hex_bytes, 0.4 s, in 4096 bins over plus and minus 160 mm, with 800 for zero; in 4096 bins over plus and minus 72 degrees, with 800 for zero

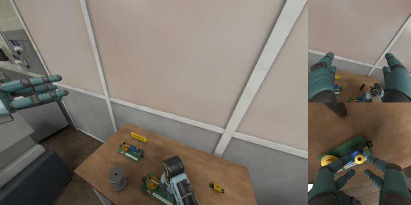R 76 649 226, 0 100 0, 62 0 -79, 34, tips 19 -25 131, 19 25 131, -19 18 129, -19 -19 129. L -279 117 270, 62 7 78, 73 -41 -55, 112, tips 19 66 131, 19 -66 131, -19 -66 131, -19 66 131. Base. Camera 737, 0 50 86, 100 0 0

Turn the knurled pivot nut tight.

80A83E808801806676AD380080080080080080080081B80A8007E380D800800800800800800000800800800800800800800800800800800800800800800
